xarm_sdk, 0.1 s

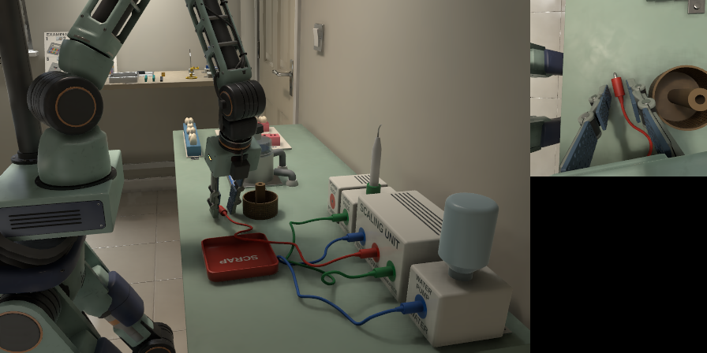R 317 27 25, -10 40 -91, 96 27 1, 29. Base. Camera 222 -914 450, 18 92 -35, 98 -20 0
arm.set_servo_cartesian([317.4, 26.8, 24.5, 179.5, -24.3, 105.9])
arm.set_gripper_position(176)
base.move(0.0, 0.0, 0.0)

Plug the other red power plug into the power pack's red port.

arm.set_servo_cartesian([318.4, 25.7, 19.4, 179.2, -23.9, 106.2])
base.move(0.1, 0.0, 0.0)
